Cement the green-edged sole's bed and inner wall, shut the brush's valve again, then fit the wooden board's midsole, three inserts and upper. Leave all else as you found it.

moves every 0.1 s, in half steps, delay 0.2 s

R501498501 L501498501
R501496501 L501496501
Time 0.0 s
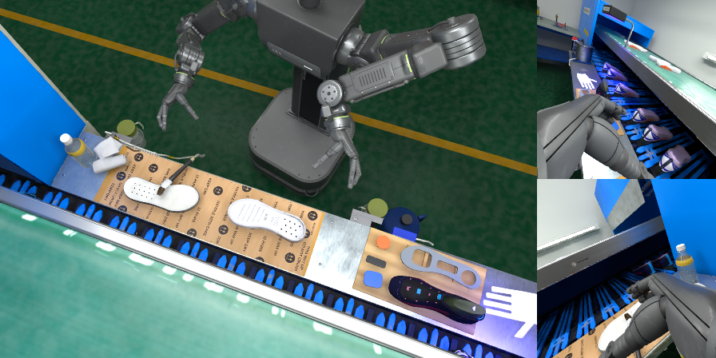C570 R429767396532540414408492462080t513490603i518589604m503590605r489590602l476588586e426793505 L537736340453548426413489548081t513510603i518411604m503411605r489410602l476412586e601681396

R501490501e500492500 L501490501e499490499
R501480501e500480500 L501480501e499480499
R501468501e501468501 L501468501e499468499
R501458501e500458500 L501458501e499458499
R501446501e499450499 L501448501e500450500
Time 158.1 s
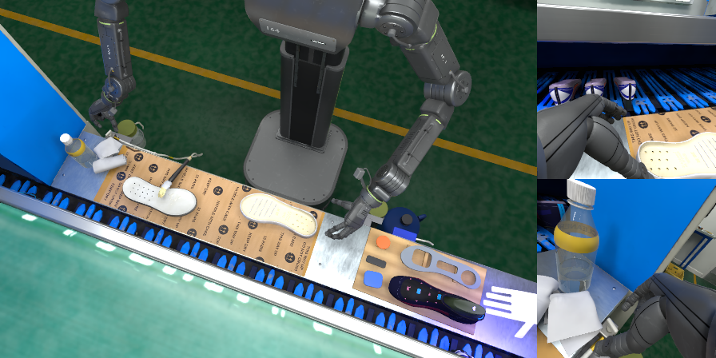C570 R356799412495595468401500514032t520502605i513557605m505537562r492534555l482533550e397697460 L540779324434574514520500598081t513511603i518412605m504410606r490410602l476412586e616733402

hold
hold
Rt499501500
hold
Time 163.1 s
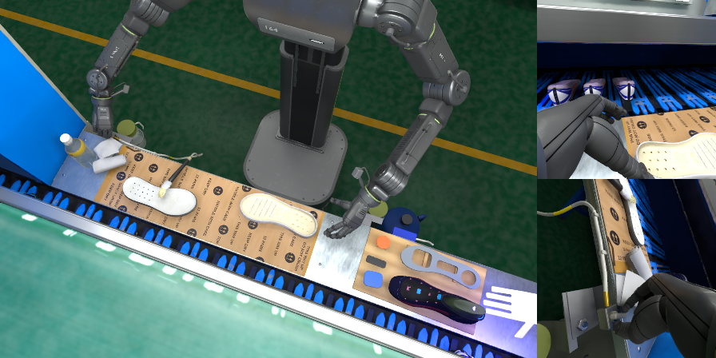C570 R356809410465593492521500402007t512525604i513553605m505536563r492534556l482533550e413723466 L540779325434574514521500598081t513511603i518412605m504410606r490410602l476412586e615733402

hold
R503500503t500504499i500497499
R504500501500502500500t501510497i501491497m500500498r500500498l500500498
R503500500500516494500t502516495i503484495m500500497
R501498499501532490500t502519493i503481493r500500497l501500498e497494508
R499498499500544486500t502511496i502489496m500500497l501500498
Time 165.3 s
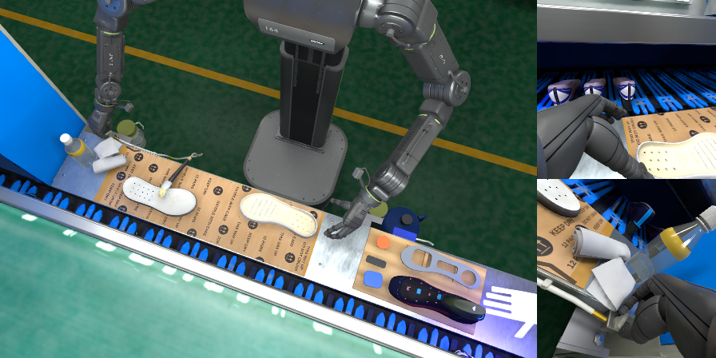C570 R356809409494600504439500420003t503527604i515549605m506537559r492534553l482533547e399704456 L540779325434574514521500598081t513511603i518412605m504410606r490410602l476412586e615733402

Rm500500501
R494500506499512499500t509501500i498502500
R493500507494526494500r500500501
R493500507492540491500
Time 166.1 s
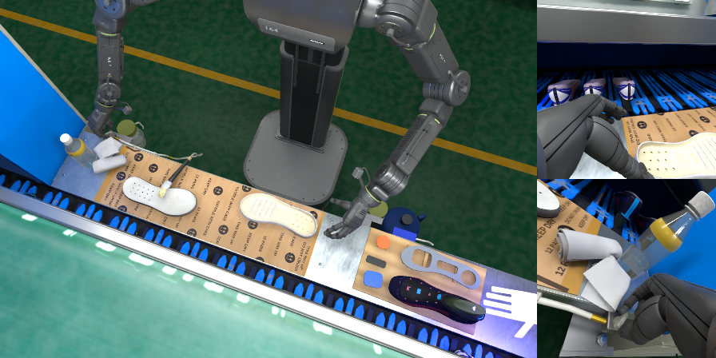C570 R356809409499600500426499433004t504526604i515549605m506536561r492534554l482533549e398702454 L540779325434574514521500598081t513511603i518412605m504410606r490410602l476412586e615733402

R497500511487552493500e497496486
R499500510487550493500
R499500510486550494500
R500502511484552496500
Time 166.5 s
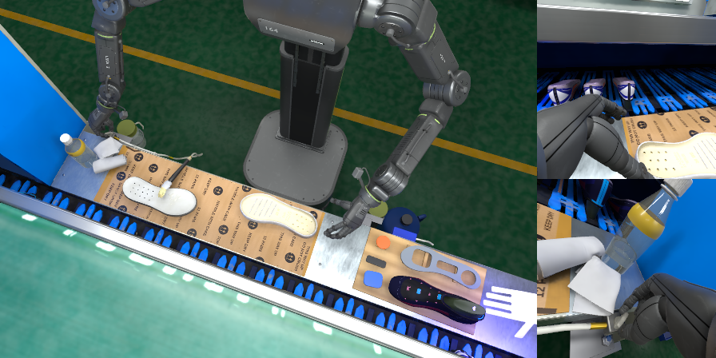C570 R355809409503600493410500457003t504527604i515549605m506536561r492534554l482533549e398701452 L540779325434574514521500598081t513511603i518412605m504410606r490410602l476412586e615733402

R500502511484552496500
R501502510483552497500
R501502510484552499500
R504502510484552501500
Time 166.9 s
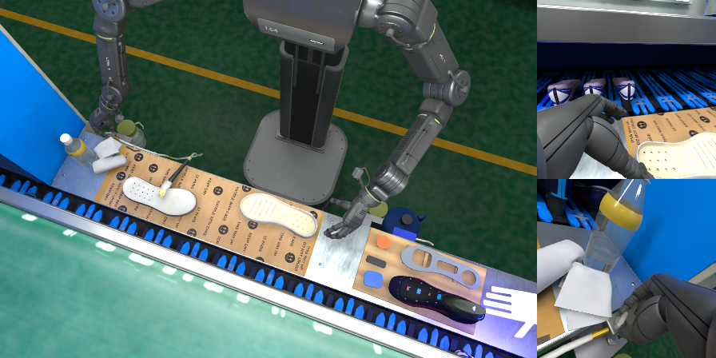C570 R355810409503598483401500484003t505527603i515550605m506536561r492534554l482533549e398702451 L540779325434574514521500598081t513511603i518412605m504410606r490410602l476412586e615732402

R504502510484552501500e507518507
R506502509484550501500e510520510
R506502509483550503500e511524511
R507502510487542504500e511522509
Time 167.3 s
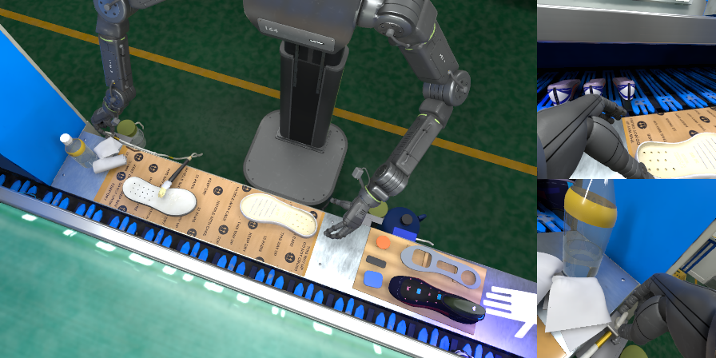C570 R355809410496596474401500513004t505527603i515550605m506536561r492534554l482533549e399703451 L540779325434574514521500598081t513511603i518412605m504410606r490410602l476412586e615732402

hold
R504502510497514500500
hold
hold
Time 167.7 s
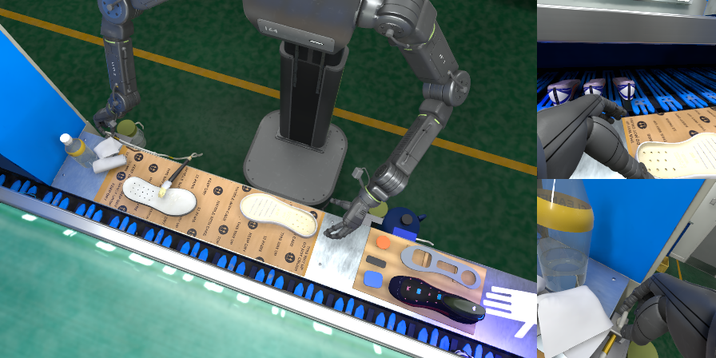C570 R355809409488594468406500535003t502528603i515551605m506536561r492534554l482533549e400706453 L540779324434574514521500598081t513511603i518412605m504410606r490410602l476412586e615733402

hold
R503502508504486499500
R503502508511472497500
R501500507514460497500
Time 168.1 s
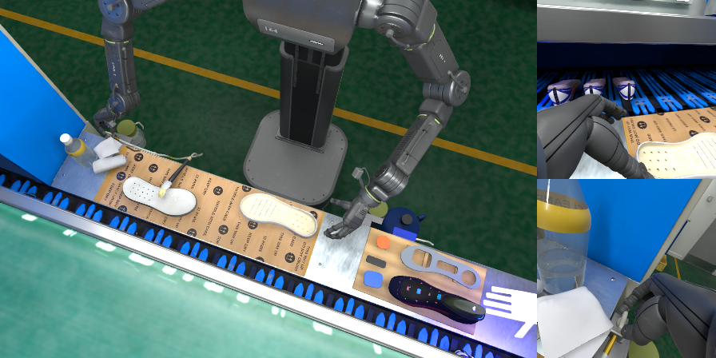C570 R355809409488594468407500536003t501528603i515551605m506536561r492534554l482533549e400707453 L540779325434574514521500598081t513511603i518412605m504410606r490410602l476412586e616733402

R500500506516456496500i498500500
R500500506516454496500t509499501i498501500m500500501
R501498504514458497500t508497501i498504500r500499501l500499501
R501496504511468500500t507496501i499506500m500500501
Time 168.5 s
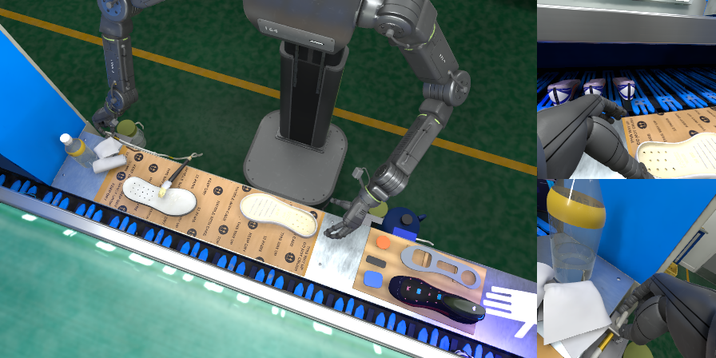C570 R355809410495596472402500518004t504527603i515550605m506536561r492534554l482533549e400705454 L540779325434574514521500598081t513511603i518412605m504410606r490410602l476412586e615733402

R500492503507480501500t506495501i498506500
R500484503t506496501i498506501
R501474504t506497500i498505500
R504460504496502499500t504499500i499501500
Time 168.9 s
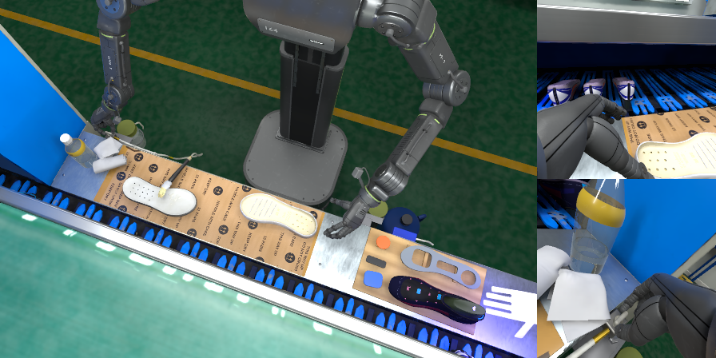C570 R355809410500598478400500498009t509523604i514554605m506536562r492533555l482532550e399704455 L540779325434574514521500598081t513511603i518412605m504410606r490410602l476412586e615733402

R503450508492508500500
R503444511489510500500t499501500i500499500
R503448514489510500500t498501500
R504462510t498501500i500499500
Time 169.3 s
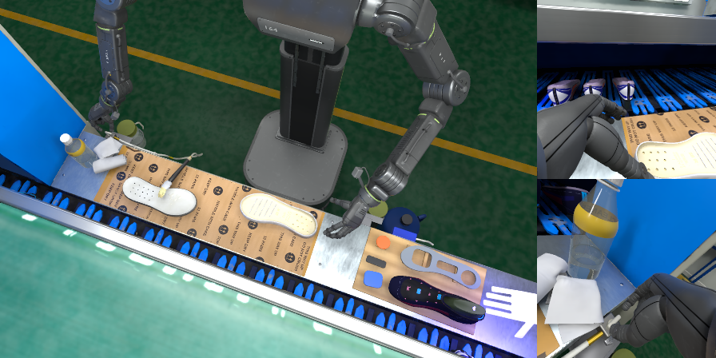C570 R355804411500597477400500498014t515521605i512558605m506536562r492533555l482532550e397699458 L540779325435574514521500598081t513511603i518412605m504410606r490410602l476412586e615733402

R503480506496504499500
hold
hold
hold
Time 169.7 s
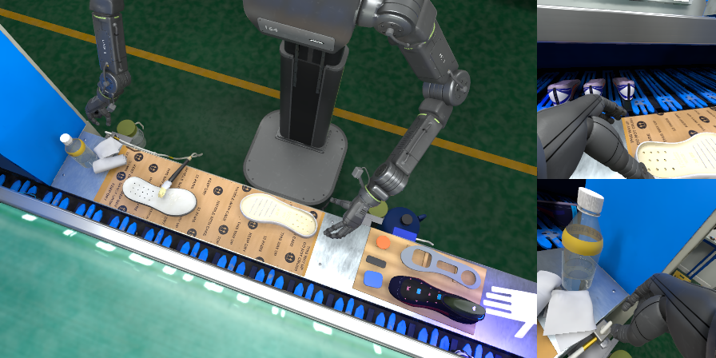C570 R355797412499596473400500503012t513522605i513557605m506536562r492533555l482532550e396693462 L540779325434574514521500598081t513511603i518412605m504410606r490410602l476412586e615733402

hold
R516488490497494500500 L521490499496506490500
R533476479496484499500 L547482493492514480500
R555460459493472499500 L582470489486524466500
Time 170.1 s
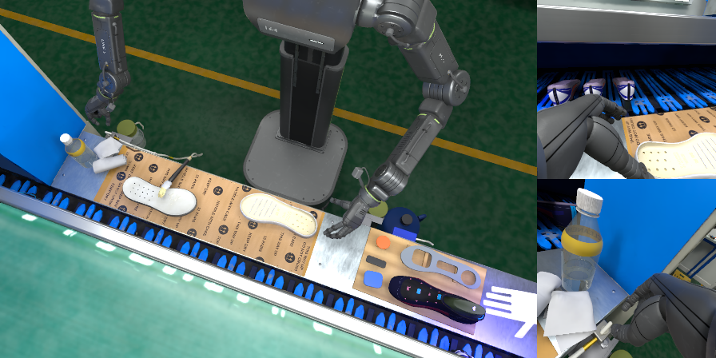C570 R356797412499596472400500503012t513522605i513557605m506536562r492533555l482532550e396693462 L540779325435574514521500598081t513511603i518412605m504410606r490410602l476412586e615733402

R574446444489462497500 L609462485480534455500
R594432427486452497500 L630454483475540446500
R608424415484442496500 L641450481472544441500
R616424407483434494500 L646450482472546438500
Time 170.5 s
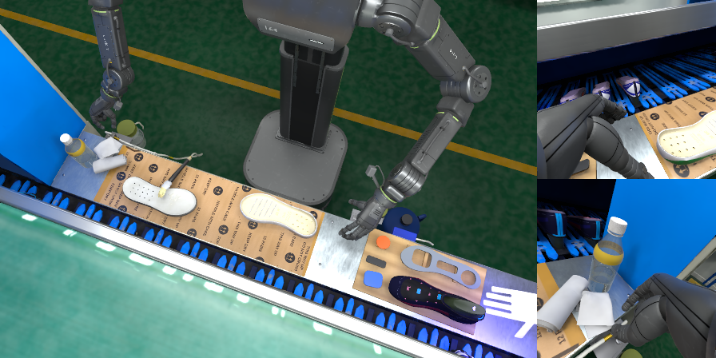C570 R365790405505595469401501487012t513522605i513557605m506536562r492533555l482532550e396689464 L554774323453587514535503594081t513511603i518412605m504410606r490410602l476412586e624724398

R620430400482428493500 L646450482473546436500
R618446397483422491500 L643450482472546435500
R612462394483416491500 L640450482473546436500e530416510
R605480396484412490500 L634454482475546438500e520464537
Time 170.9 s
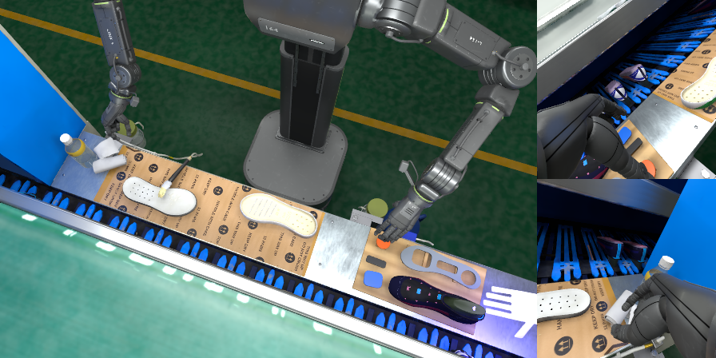C570 R384779389520592465412501452012t513522605i513557605m506536562r492533555l482532550e395684467 L579767319489599506558501581081t513511603i518412605m504410606r490410602l476412586e637701393

R602490393486410489500 L629458485476542442500e508510551
R598494391487410490500 L609466490480534452500e504520550
R596492390486410491500 L583476493485524465500e500524540
R594494393487412493500 L551486497492514477500e500516525
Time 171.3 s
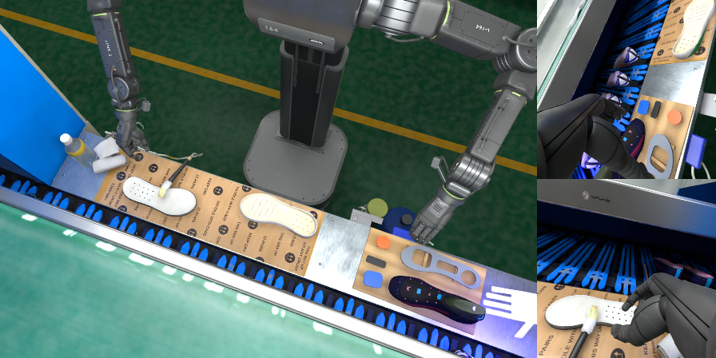C570 R402776372541587474446500416012t513522605i513557605m506536562r492533555l482532550e395687460 L602759315522597490576489565081t513511603i518412605m504410606r490410602l476412586e641692396

R594496396489412494500
R589496400490416493500
R584496408492422494500
R571498427493438496500 L503498503
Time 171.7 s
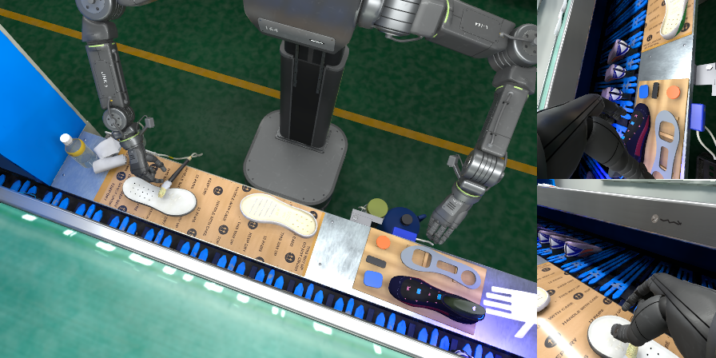C570 R419775354554584492494495400012t513522605i513557605m506536562r492533555l482532550e395690438 L610757314533593483579483559081t513511603i518412605m504410606r490410602l476412586e641695401

R554496446494454497500
R533498470497472497500
hold
R504498499499496499500
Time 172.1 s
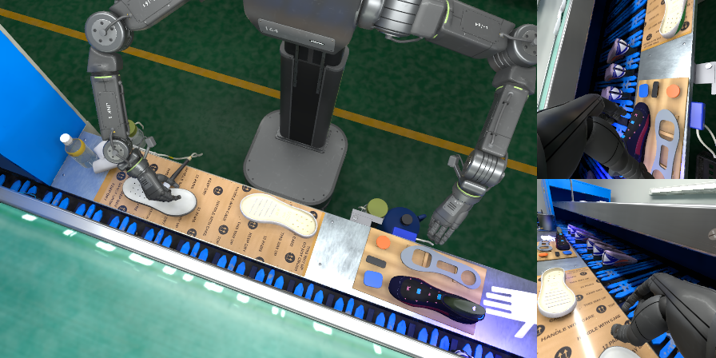C570 R430775343556582509528491404012t513522605i513557605m506536562r492533555l482532550e402694418 L611757314534593483579482559081t513511603i518412605m504410606r490410602l476412586e641695401

hold
hold
hold
hold
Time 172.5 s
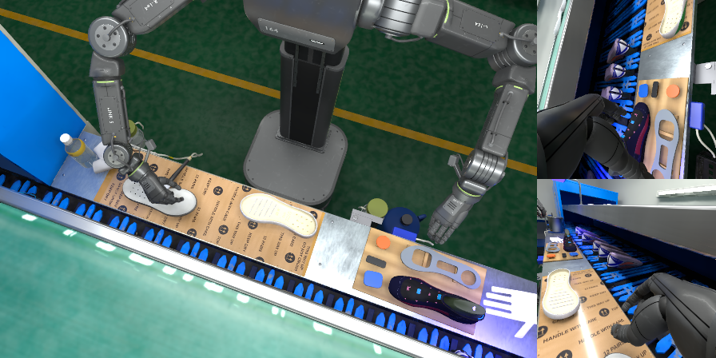C570 R431775342556582510532490406012t513522605i513557605m506536562r492533555l482532550e403695415 L611757314534593483579482559081t513511603i518412605m504410606r490410602l476412586e641695402

hold
L497498503
hold
hold
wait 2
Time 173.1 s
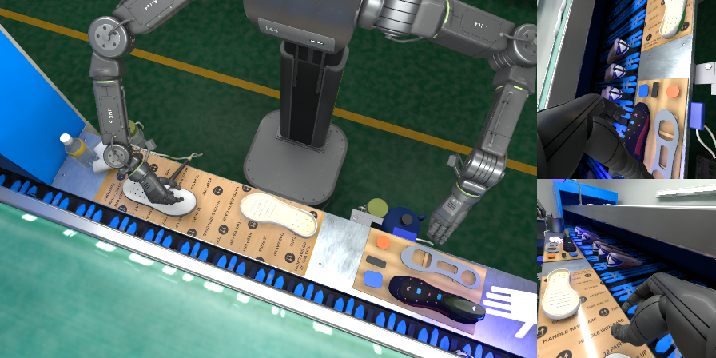C570 R431775342556582510531490406012t513522605i513557605m506536562r492533555l482532550e403695415 L610757314534593483579482559081t513511603i518412605m504410606r490410602l476412586e641695401

B501504498
B502515492
B504530485
R508498497 B507540480
B508544479
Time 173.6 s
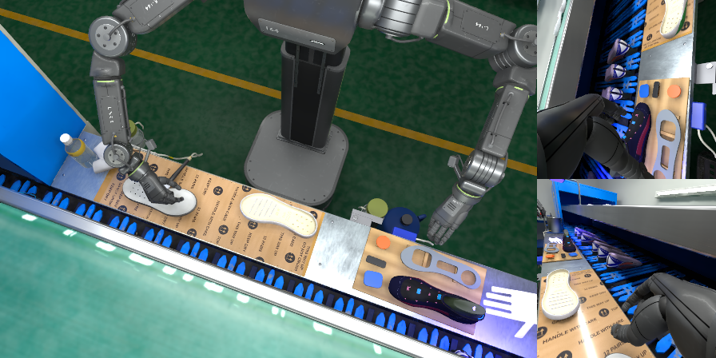C570 R431775342557582509530490405012t513522605i513557605m506536562r492533555l482532550e405695415 L610756313534592482579482558081t513511603i518412605m504410606r490410602l476412586e643695399

B507540481
B504528486
B502512493
hold
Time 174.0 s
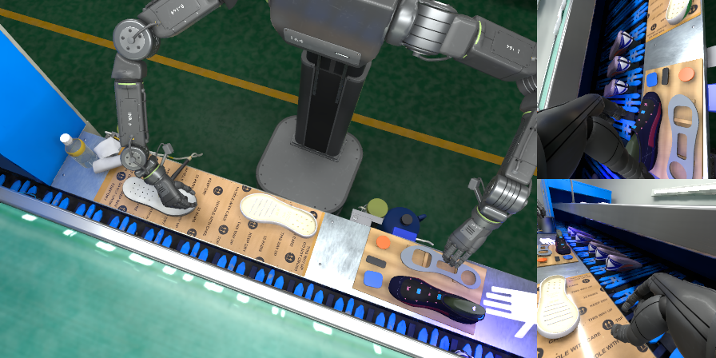C570 R443775337557582506525490404012t513522605i513557605m506536562r492533555l482532550e419696413 L620758297532593481583482553081t513511603i518412605m504410606r490410602l476412586e655695383

hold
hold
hold
hold
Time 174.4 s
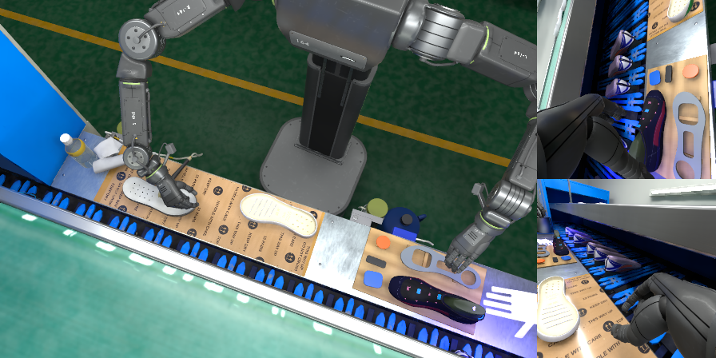C570 R442775338557582505523490403012t513522605i513557605m506536562r492533555l482532550e421696413 L619756296532592480583482552081t513511603i518412605m504410606r490410602l476412586e657695380

hold
hold
hold
hold
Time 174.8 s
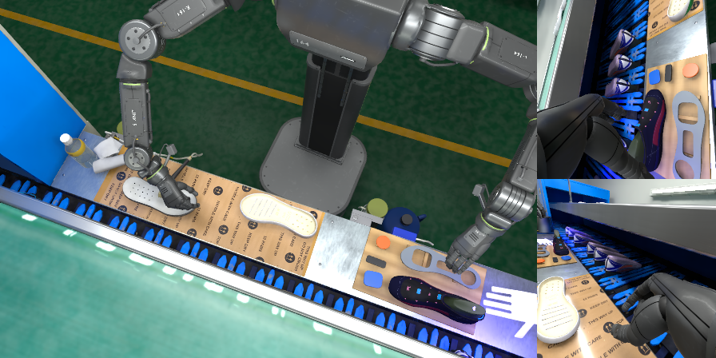C570 R444775337557582505524490403012t513522605i513557605m506536562r492533555l482532550e421696413 L620757295532593480583482552081t513511603i518412605m504410606r490410602l476412586e657695380

hold
L501500501
hold
hold
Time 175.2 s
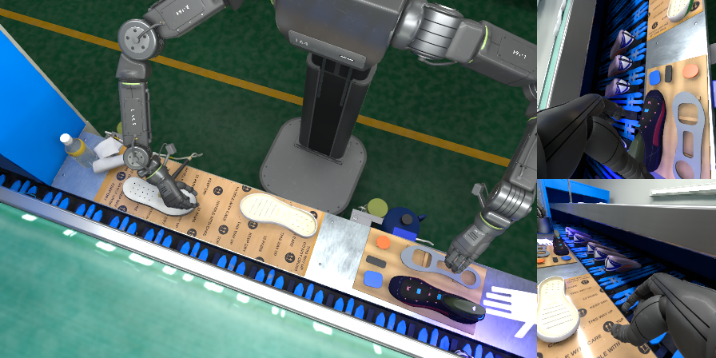C570 R443775337557582505523490403012t513522605i513557605m506536562r492533555l482532550e421696413 L620757296532593480583482552081t513511603i518412605m504410606r490410602l476412586e657695380

Lm500504500r500501500
Li498499499m500522497r500516501l500505502
Li496499499m500543481r500541491l502528505
Li496498499m501545462r502552467l506550491
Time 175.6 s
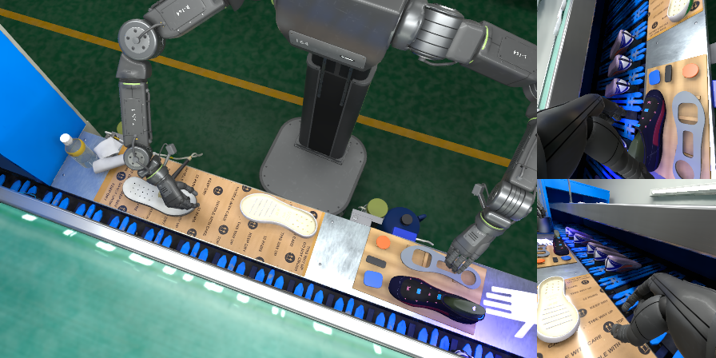C570 R443775337557582505524490403012t513522605i513557605m506536562r492533555l482532550e421696413 L620757296532593480583482552081t513511603i518412605m504414606r490411602l476413586e657695380

Lm502527466r502536458l506547467
Ll502524463
Lm500502494r501502484l501505476
Lm500501495r500500493l501499491
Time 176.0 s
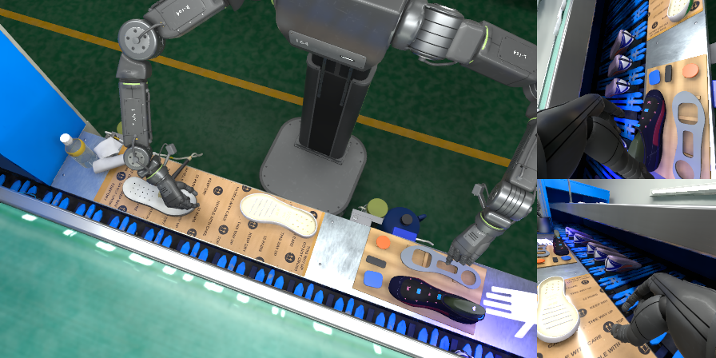C570 R443775337557582505524490403012t513522605i513557605m506536562r492533555l482532550e421696413 L620757296532593480583482552061t513511603i513411604m505462569r491466567l481468567e657695380

L500500503500502500500r500500496l501500496
L500516503499512501500l501500498
L499536504497526506500t500498501i500502501r500500499l500499499
L500568506496546510500t499493501i499508501
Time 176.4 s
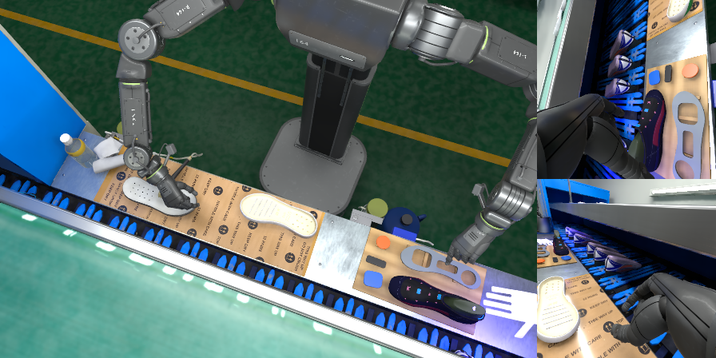C570 R443775337557582505523490403012t513522605i513557605m506536562r492533555l482532550e421696413 L620757296532593480584482552061t513511603i513411604m505463563r492466556l482468551e657695380

L504596507493562513500t500490499i500511497
L508618506490576513500t500488494i500511493
L510630504487584516500i500511487
L501630504486586517500i500510490
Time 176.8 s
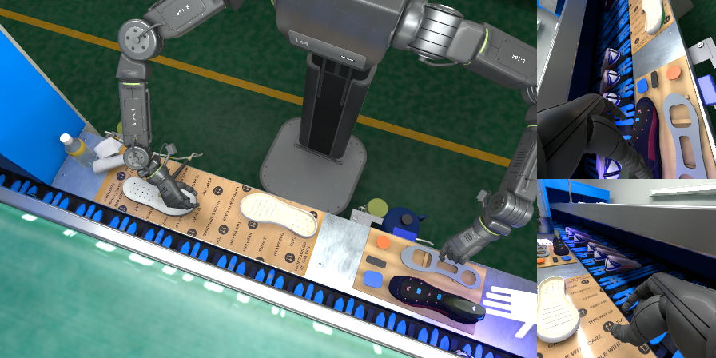C570 R443775337557582505523490403012t513522605i513557605m506536562r492533555l482532550e421696413 L619769296520594471595488528048t512504603i513422603m505464563r492466556l482467550e656696378

L493622504487584518500i500510494
L489596503489570514500t499504489i501510498
L490570501491552511500t499500488i501505500
L496540501494532506500t500492491i501504500
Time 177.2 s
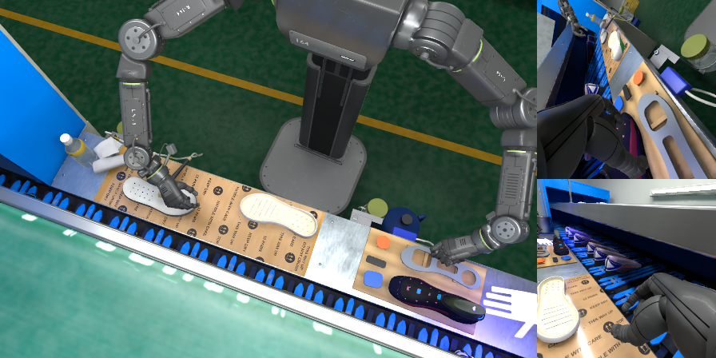C570 R443775337557582505523490403012t513522605i513557605m506536562r492533555l482532550e421696413 L620791296495592461598497481031t514493601i513435592m505464563r492466556l482467550e646714374

Lt501489495
Lt501489498i500501500
Lt500496499i501506498m500500499r500500499l500500499
L500500503t499504500i499500500r500500499
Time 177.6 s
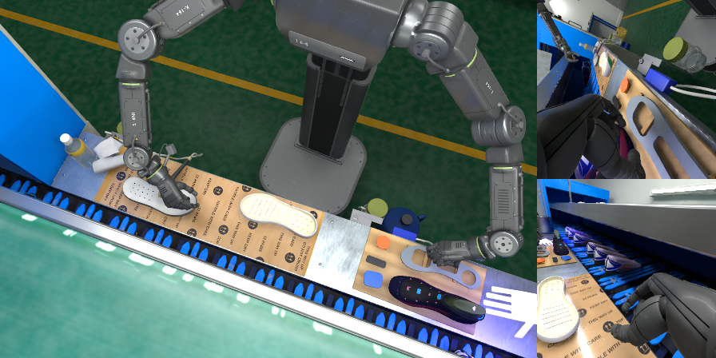C570 R443775337557582505523490403012t513522605i513557605m506536562r492533555l482532550e421695413 L619798296484590460593500464021t514485591i514441592m505464563r492466556l482467550e637721366

Lt500499500r500500501
L499508501t500497499i500502499r500500501
L500524503t501487496i502512495m500500498r500500498l500500498
L500540503t501498500i500499501m500500501r500500499l500500501
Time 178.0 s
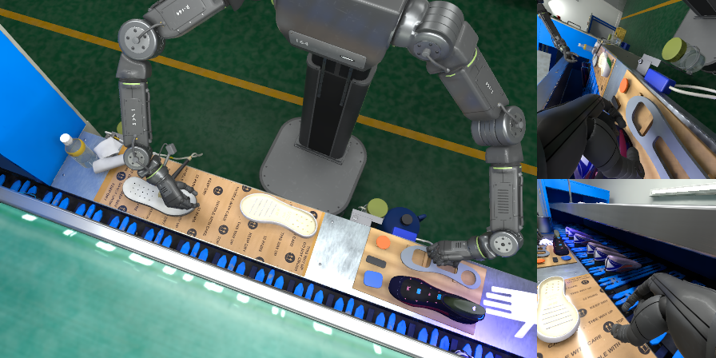C570 R443775337557582505523490403012t513522605i513557605m506536562r492533555l482532550e421696413 L619798296485590460593500463018t513484591i514441591m505464562r492466556l482467550e637721366

L500546503t500501501i499495502m500500501r500500501l500500501
L500544503r500500501
L499538504
L499528504t500501500i500499500
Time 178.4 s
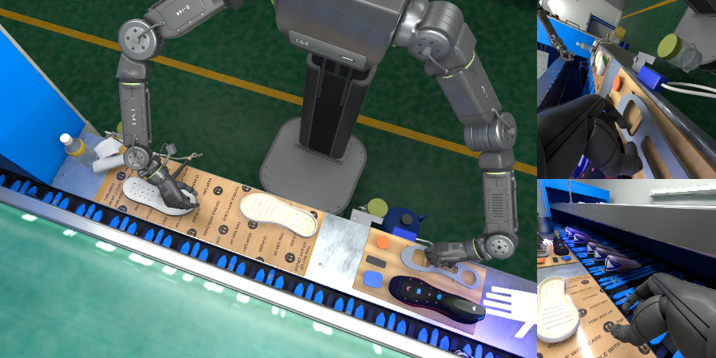C570 R443775337557582505524490403012t513522605i513557605m506536562r492533555l482532550e421696413 L619805296484590460593500463013t514479590i514442591m505464562r492466555l482467550e633724363

hold
L500506503t501495500i501505500
hold
Li500505500
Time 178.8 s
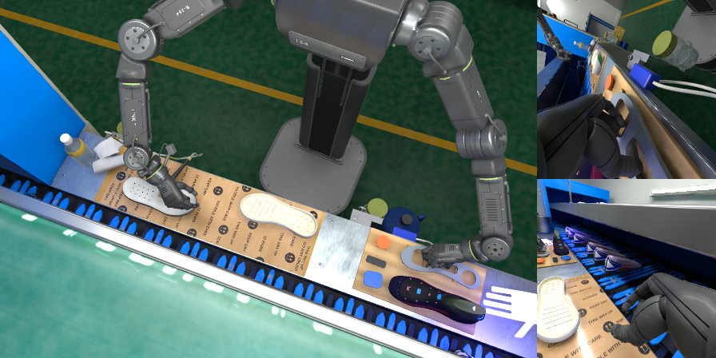C570 R443775337557582505523490403012t513522605i513557605m506536562r492533555l482532550e421695413 L619809296484590460593500463015t514480590i514441591m505464562r492466555l482467550e628726360

Li500505500
Lt500499500i500505500
Lt500498500i501505500
Lt500499499i501502499
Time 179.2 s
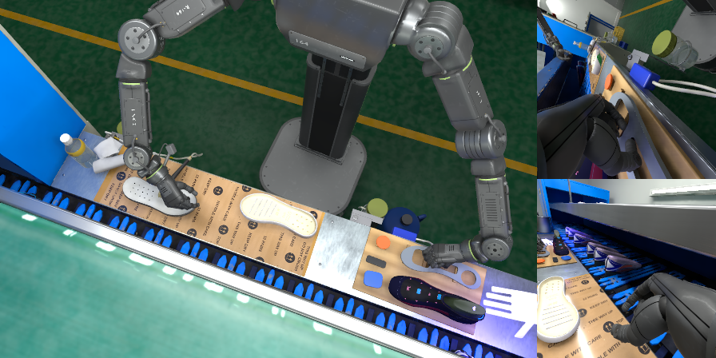C570 R443775337557582505523490403012t513522605i513557605m506536562r492533555l482532550e421695413 L619809296485591460593500463007t515475591i515447592m505464562r492466555l482467550e627726359

Lt500495497i501505496m500500498r500500498l501500498
Lt501491495i502509494m500500497
Lr500500497
Lt501490496i501510496m500500497l500500498
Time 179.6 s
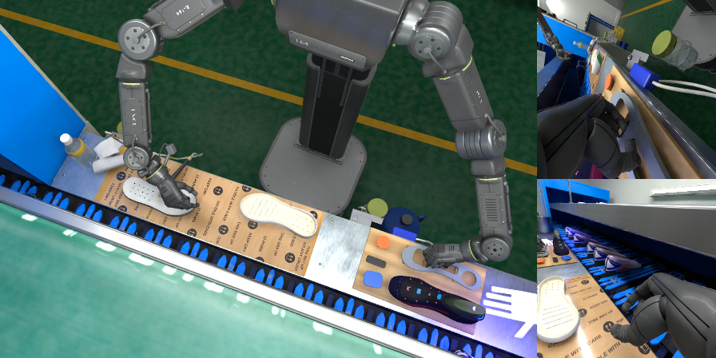C570 R443775337557582505523490403012t513522605i513557605m506536562r492533555l482532550e421696413 L619809296485591460593500463006t515475590i515449591m505464561r492466554l482467549e627726359

Lr500500498
L499494501m500500497r500500498l500500498
L499488501i502510495r500500498l501499498
L501476501m500500497r500500498
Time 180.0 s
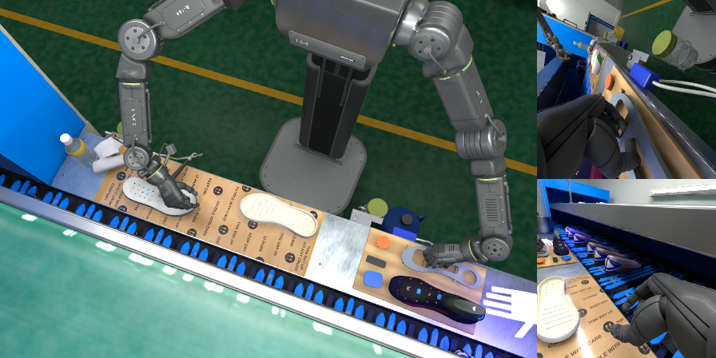C570 R443775337557582505524490403012t513522605i513557605m506536562r492533555l482532550e421696413 L619809296485591460593500463006t515475590i515449592m505464558r492467552l482467547e627726359

L500458503r500500498l500500498
L490450507
L466450514m500499498r500499498l500500498
L433462524
